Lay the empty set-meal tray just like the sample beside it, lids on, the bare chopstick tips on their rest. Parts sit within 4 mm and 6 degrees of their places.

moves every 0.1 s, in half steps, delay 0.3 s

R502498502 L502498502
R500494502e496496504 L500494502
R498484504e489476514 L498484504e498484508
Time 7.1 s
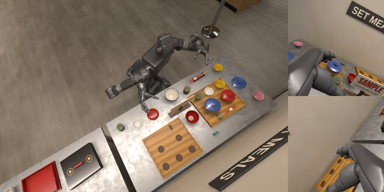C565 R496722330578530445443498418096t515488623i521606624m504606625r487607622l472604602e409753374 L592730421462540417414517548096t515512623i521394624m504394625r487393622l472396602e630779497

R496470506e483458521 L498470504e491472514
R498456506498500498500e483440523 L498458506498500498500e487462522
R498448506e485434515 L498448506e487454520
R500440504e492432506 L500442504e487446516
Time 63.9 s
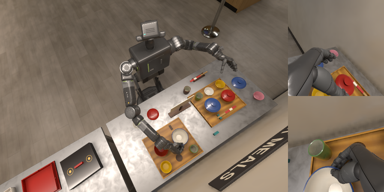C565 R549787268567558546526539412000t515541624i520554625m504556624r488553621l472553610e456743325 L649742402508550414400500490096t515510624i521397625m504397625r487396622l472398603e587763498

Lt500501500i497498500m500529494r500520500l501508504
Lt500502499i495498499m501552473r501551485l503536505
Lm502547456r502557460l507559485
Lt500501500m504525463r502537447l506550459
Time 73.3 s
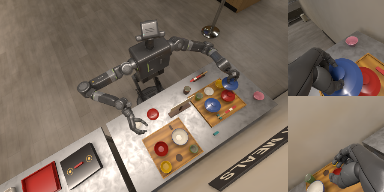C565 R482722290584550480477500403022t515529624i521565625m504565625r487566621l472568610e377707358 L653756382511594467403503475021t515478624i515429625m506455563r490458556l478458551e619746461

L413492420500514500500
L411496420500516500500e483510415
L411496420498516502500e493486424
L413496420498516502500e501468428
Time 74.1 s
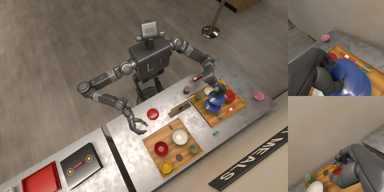C565 R482722290584550480477500403022t515529624i521565625m504565625r487566621l472568610e377707358 L619754350504594466400503495021t515478624i515429625m506455563r490458556l478458551e616745428

L413506420500514500500e453500420
L415508423498514502500e449500426
L415510423498514502500e445500428
L413512422498516502500e443498430
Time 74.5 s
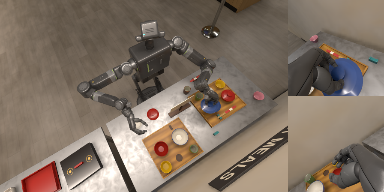C565 R482722290584550480477500403022t515529624i521565625m504565625r487566621l472568610e377707358 L601755334501594466400503505021t515478624i515429625m506455563r490458556l478458551e609744412

L413512424500516500500e439496433
L413512424500516500500e442482438
L411510422498514500500e444468438
L415510425498514500500e440472442
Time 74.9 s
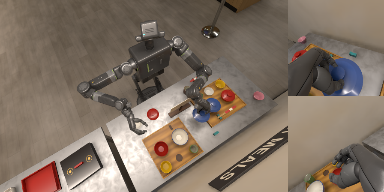C565 R482722290584550480476501403022t515529624i521565625m504565625r487566621l472568610e377707358 L584757318497594466401502515021t515478624i515429625m506455563r490458556l478458551e598743398

L415512425498514500500e428480443
L415512425500516500500e422480447
L415522427498514502500e428466451
L419536431498514502500e432454453
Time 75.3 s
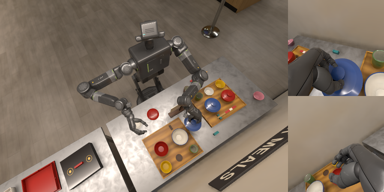C565 R482722290584550480477501403022t515529624i521565625m504565625r487566621l472568610e377707358 L564761300494594467403503526021t515478624i515429625m506455563r490458556l478458551e585738386

L436546445498510500500e443458466
L455546462500508500500e453472476
R502498504 L477534479e470486489
hold
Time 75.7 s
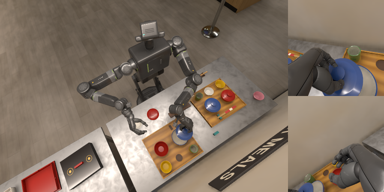C565 R482722289584550480477501403022t515529624i521565625m504565625r487566621l472568610e378707357 L549766287491594467406503533021t515478624i515429625m506455563r490458556l478458551e572731378

hold
L502496504
hold
hold
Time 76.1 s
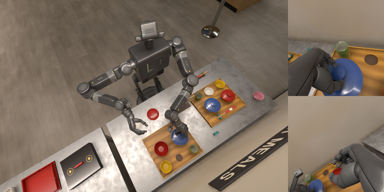C565 R482722290584550480477501403022t515529624i521565625m504565625r487566621l472568610e378707357 L545772283490594468407503536021t515478624i515429625m506455563r490458556l478458551e568729376

L504500502
L508504502498502498500e500496496
L508508502e504490498
L504510502500500498500e498490498
